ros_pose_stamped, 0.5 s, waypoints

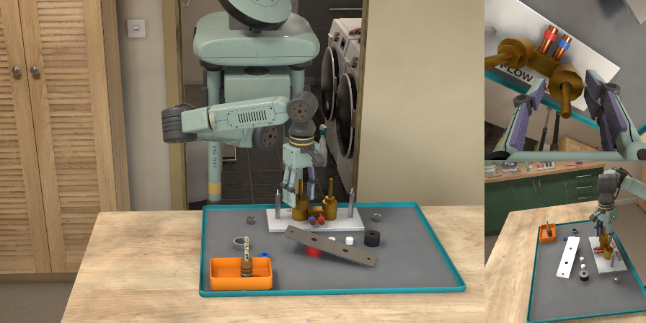R 623 93 82, 0 0 -100, 51 -86 0, 56. Base. Camera 2307 -104 879, -92 2 -38, 3 100 0
pose: {position: {x: 0.6228, y: 0.0935, z: 0.0818}, orientation: {x: -0.964, y: -0.266, z: 0.000, w: 0.000}}
gripper: {position: 0.0565}
base: {forward: 0.0000, left: 0.0000, turn_left: 0.000}

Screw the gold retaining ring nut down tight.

pose: {position: {x: 0.6233, y: 0.0941, z: 0.0816}, orientation: {x: -0.710, y: -0.704, z: 0.001, w: 0.001}}
base: {forward: 0.0000, left: -0.0004, turn_left: 0.000}
